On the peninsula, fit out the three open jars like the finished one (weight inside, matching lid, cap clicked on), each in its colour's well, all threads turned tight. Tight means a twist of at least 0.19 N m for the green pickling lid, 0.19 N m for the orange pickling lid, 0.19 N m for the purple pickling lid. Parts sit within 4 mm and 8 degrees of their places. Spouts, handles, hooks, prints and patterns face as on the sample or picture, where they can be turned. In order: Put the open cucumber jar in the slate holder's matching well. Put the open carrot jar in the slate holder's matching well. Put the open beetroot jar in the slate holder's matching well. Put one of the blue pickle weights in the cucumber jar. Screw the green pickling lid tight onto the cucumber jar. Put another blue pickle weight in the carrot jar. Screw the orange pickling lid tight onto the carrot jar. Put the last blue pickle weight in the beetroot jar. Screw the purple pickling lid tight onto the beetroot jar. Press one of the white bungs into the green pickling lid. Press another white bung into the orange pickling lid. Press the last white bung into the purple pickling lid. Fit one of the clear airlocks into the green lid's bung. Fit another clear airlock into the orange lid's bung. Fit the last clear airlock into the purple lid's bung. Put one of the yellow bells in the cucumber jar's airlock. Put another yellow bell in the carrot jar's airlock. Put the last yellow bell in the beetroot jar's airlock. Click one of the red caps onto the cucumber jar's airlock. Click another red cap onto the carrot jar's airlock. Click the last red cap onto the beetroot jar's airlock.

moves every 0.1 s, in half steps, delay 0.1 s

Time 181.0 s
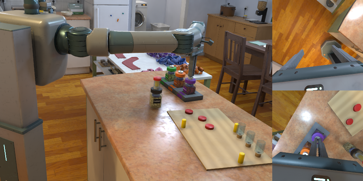C522 R584631635500600500437500422005e551565556 L359590695500600500591500459128e280507667

R497498499
R497506499
R497514499
R497522499
R497526499
R496530497
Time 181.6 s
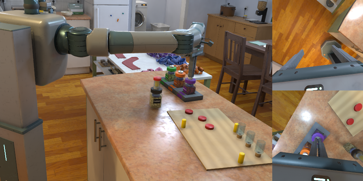C522 R584632635500600500437500422005e551565556 L359590695500600500591500459128e280507667

R499536498
R499534498
R499538498
hold
hold
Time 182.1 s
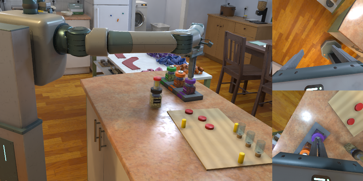C522 R584633635501600500437501422005e551566557 L358590695500600500591500459128e280507668

hold
R499518498
R500496496
R502470490
R506446477
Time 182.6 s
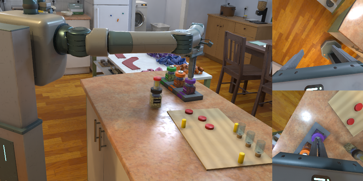C522 R584633635500600500437500422005e551566557 L359591695500600500591500459128e280508668

R518438439
R528448397
R539470369
R546486359500500500540
R550498359500500500540
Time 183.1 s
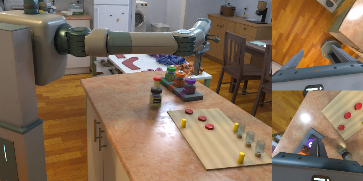C522 R589624619500600500437500422005e551564545 L359590695500600500591500459128e279507667

R550504359498502501540
R547508358498502501511
R546508356
R545510354
R546512356
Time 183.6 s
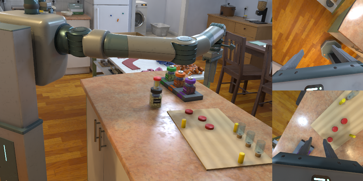C522 R600626591500600500437500423049e549567525 L359590695500600500591500459128e280507667

R546516356
R547518358
R547520358
R547522358
R546526359
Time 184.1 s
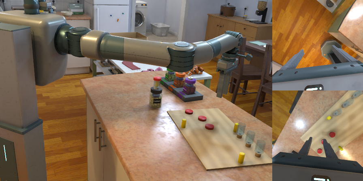C522 R610630562499600500436500423049e544569510 L359590695500600500591500459128e280507667

R546528359499502498500e482512462 Le504500503
R545532361e486514473
R545538366
R538544383
R529546405
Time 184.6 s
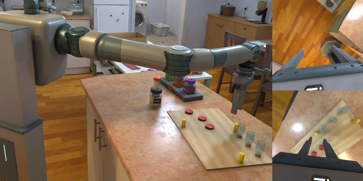C522 R619637534499600500436500423049e540571502 L359590695500600500591500459128e280508668

R517534442
hold
R502504490
hold
hold
hold
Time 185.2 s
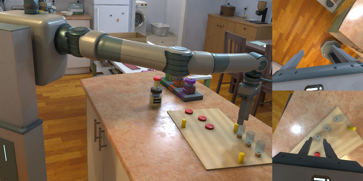C522 R622642524500600500436500423049e540571502 L359590695500600500591500459128e280508668

R497520499
R497540499
R497550499
R497544499
R497528499
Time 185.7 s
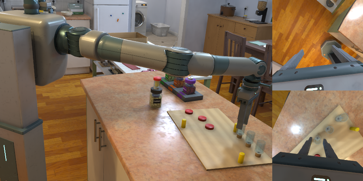C522 R622648524500600499436499423049e541572502 L359590695500600500591500459128e280508668

hold
hold
R497498499502500499460
R497498499502500499460
R497498499500500500466
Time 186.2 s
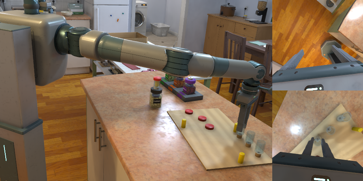C522 R622651524500600500436500423033e541572503 L359590695500600500591500459128e280508668

hold
R498492501
R497468499
R496438502
R491404509
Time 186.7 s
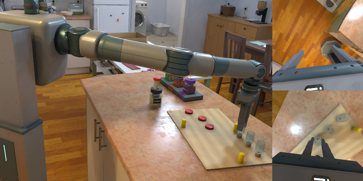C522 R623649524500600500436500423033e541572503 L359590695500600500591500459128e280508668

R487384523
R476388553
R465404584
R456426609
R451442623
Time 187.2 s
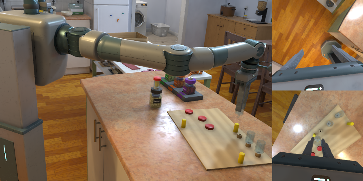C522 R619629533500600500436500423033e540570502 L359590695500600500591500459128e280508668

R448454629
R447462632
R445466633
R445472633
R444474634
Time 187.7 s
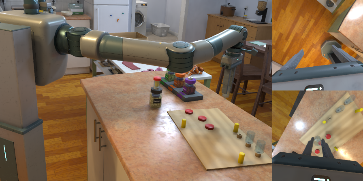C522 R609621560500600499436500423033e543568507 L359590695500600500591500459128e280507668

R446476634
R446478634
R444480635e522482577 Le504500503
R444482635e519480580
R446482634e516474586
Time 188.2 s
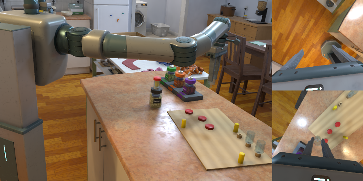C522 R599617587500600499436499423033e547566520 L359590695500600500591500459128e280507668

R446484634e515482589
R446486634502498499500e514480599
R444488635
R444490635
R444490635
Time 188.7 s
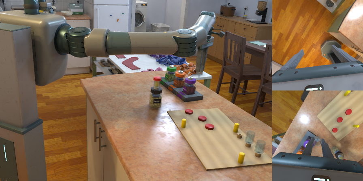C522 R589615615500600500436500423033e551562538 L359590695500600500591500459128e280508667

R444492635
R444494635
R444496635
R446498634
R446500634
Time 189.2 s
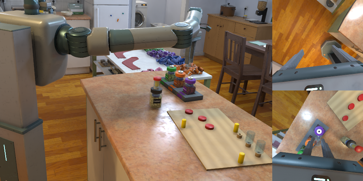C522 R579614643500600500436500423033e550559561 L359590695500600500591500459128e280508667

R446502634
R446504634
R445508633
R446512630
R453522613
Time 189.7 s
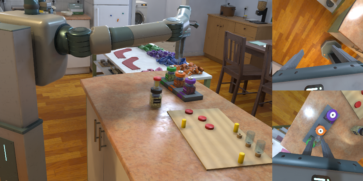C522 R569615671500600499436499423033e544558587 L359590695500600500591500459128e280508667

R462526590
R477522555
hold
R497502506
hold
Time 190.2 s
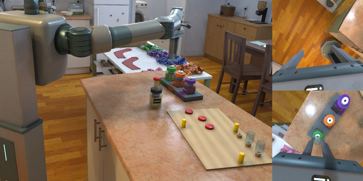C522 R563619686500600500436500423033e536560605 L359590695500600500591500459128e279508667

hold
hold
R497508499
R498518496
R498528496
